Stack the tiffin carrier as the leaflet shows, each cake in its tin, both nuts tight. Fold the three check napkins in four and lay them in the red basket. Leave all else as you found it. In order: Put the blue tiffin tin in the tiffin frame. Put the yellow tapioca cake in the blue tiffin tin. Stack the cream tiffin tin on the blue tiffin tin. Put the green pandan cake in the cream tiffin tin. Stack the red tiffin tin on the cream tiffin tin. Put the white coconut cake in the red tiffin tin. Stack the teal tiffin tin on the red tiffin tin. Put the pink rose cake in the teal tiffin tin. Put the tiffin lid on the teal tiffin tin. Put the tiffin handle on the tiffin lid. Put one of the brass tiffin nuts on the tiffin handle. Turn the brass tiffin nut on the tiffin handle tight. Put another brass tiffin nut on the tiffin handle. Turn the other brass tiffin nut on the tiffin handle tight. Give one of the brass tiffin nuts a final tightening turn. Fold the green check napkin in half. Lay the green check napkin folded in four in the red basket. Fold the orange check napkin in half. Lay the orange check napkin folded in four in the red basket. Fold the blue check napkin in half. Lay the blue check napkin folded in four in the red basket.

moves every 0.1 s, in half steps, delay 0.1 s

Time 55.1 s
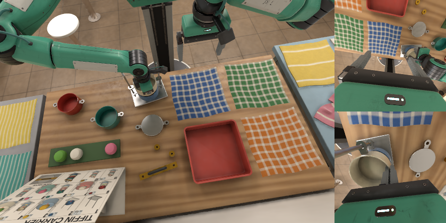C569 R465666339500600500533499406003e380576333 L518600334500600500401500486110e597584363

R498508502
R498508502
R500506504e510502498
R500506504e510496496
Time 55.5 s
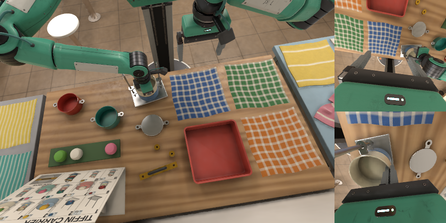C569 R465668339500600500533500406003e380577333 L518600334500600500401500486110e597584363

R500504504e506500498
R500504502
R498504502
R498506502
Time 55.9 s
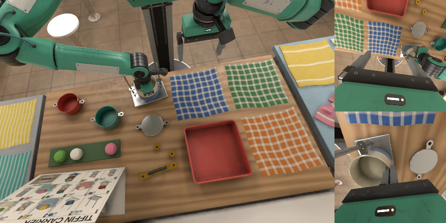C569 R465670339500600500533500406003e381577333 L518600334500600500401500486110e597584363

R500496502 L500498502
hold
hold
hold
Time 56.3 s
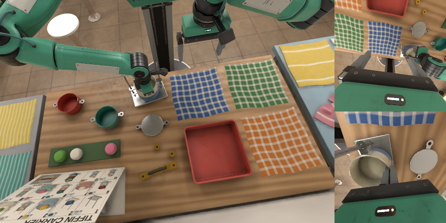C569 R465669339500600500533500406003e381577333 L518600334500600500401500486110e597584363

hold
hold
R500498502500500500519
hold
hold
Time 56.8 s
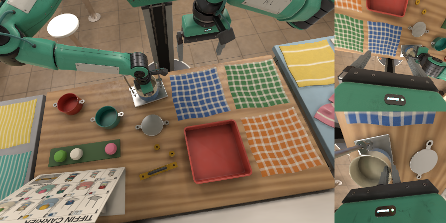C569 R465669339500600500533500406022e381577333 L518599334500600500401500486110e597584363

hold
R498500502
hold
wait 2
R500484502
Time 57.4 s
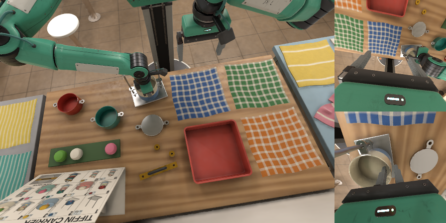C569 R465670339500600500533500406022e381577333 L518599334500600500401500486110e597584363

R502466500
R504444492
R506430478
R507442446
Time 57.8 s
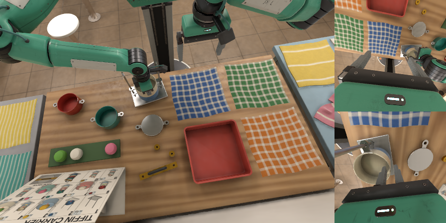C569 R466658335500600500533499406022e379571333 L518599334500600500401500486110e597584363

R505466420
R479484412e490484504
R449490421
R423494437
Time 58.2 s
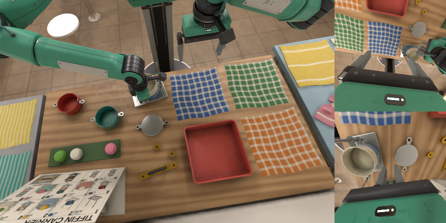C569 R461655319500600500533500406022e376567335 L518600334500600500401500486110e597584363

R413498451500502500505
R407498455
R407500455498504502507
R407500455498504502500e448496533
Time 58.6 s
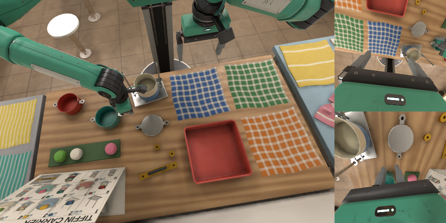C569 R443655309500600500532500405034e363567342 L518599334500600500401500486110e597584363

R407500457500506500507e450496533
R407498457500506500500e456496533
R407498459500506502506e462498531
R409498459500506502500e466500528
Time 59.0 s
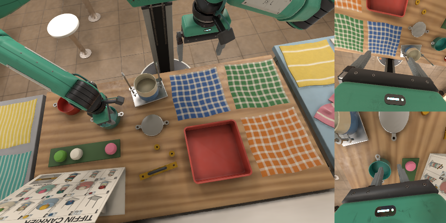C569 R424655300500600500528500404047e353565349 L517599334500600500401500486110e597584363

R407500457500506500507e470504526
R409498457498506500500e474502524
R407498457498506502507
R407498457500508502500
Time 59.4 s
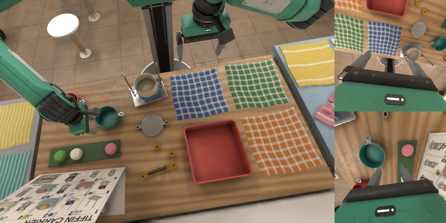C569 R404655291500600500524500403061e346566355 L517599334500600500401501486110e597584363

R407498457500508502507
R409498459500506500500
R409498457498506500506
R409498457e502502496
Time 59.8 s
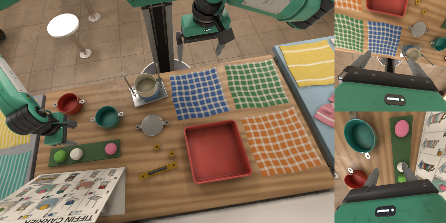C569 R385655282500600500519500402074e343567358 L517599334500600500401501486110e597584363

R409498459500504502500
R413504459500504502500
R415516457
R425538459
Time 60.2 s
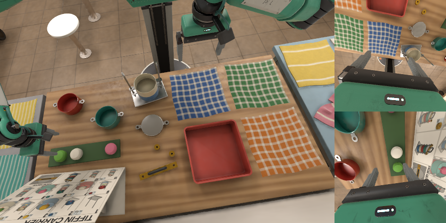C569 R366657272500600501516501401074e345569357 L517599334501600500401501486110e597584363

R438556463
R458568473
R474566480
R488550488
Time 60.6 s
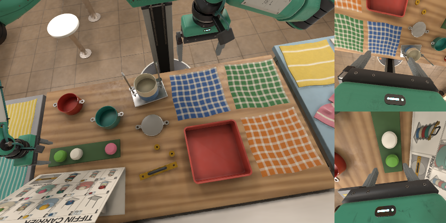C569 R356670265500600501516501401074e352578351 L517599334501600500401501486110e597584363

R494530494
R498510498
hold
hold
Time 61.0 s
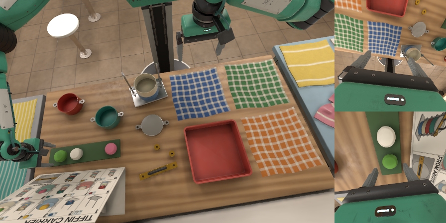C569 R355675264500600500516500401074e354581350 L517599334501600500401501486110e597584363

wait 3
R504496502
hold
hold
R502496504
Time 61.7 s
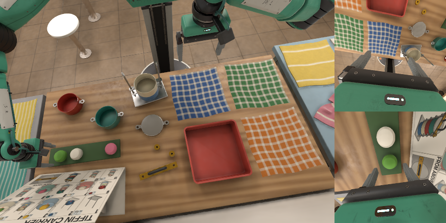C569 R355674264500600500516500401074e354581349 L517599334501600500401501486110e597584363

hold
R500500504
R500504504
R500514504
R500526504498502500500
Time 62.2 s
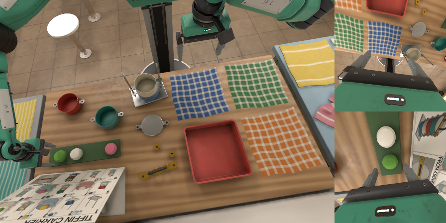C569 R355676264500600500516500401074e354582349 L517599334501600500401501486110e597584363

R500534506
R500538506
R500536504
R502532504
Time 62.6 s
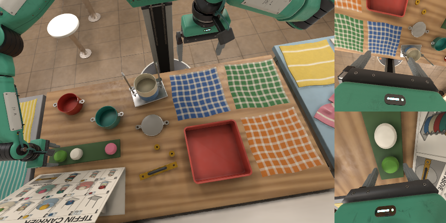C569 R355684265500600500515500401074e357587348 L517599334501600500401501486110e597584363

R502524502
R502514504
R504506504
hold
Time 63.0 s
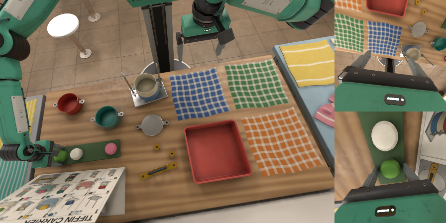C569 R355688265500600500515500401074e359590348 L517599334501600500401501486110e597584363

hold
R500496502
hold
hold
R502496504500500500497
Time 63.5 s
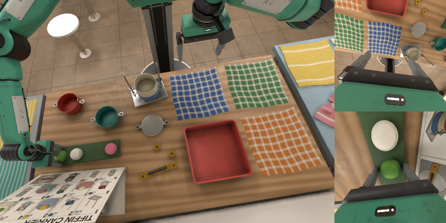C569 R355689265500600500515500401074e359590348 L517599334501600500401501486110e597584363

R502496504500500500496
R502496502500500500497
R502496502
R502496504500500500497
